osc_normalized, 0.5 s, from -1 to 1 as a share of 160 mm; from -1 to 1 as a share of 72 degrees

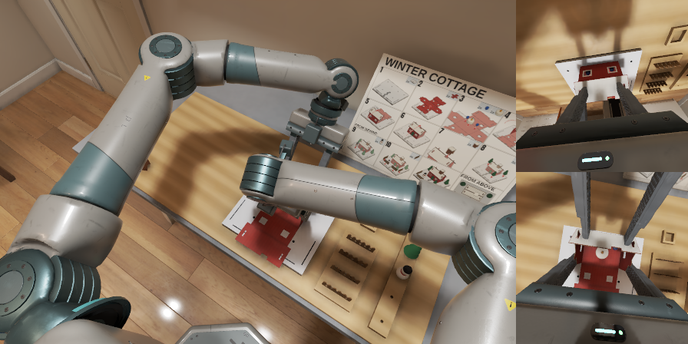R 497 158 82, 34 5 -94, 16 -99 1, 112. L 555 166 117, -50 -7 -86, 15 -99 0, 70. Base. Camera 212 -34 759, 39 38 -84, 67 -74 -2

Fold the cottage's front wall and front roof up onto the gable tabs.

[-0.294, -0.046, -0.015, 0.000, 0.000, 0.000, -0.97, -0.034, 0.142, 0.294, 0.006, -0.023, 0.017, -0.09, 0.000, 0.000, 0.000]
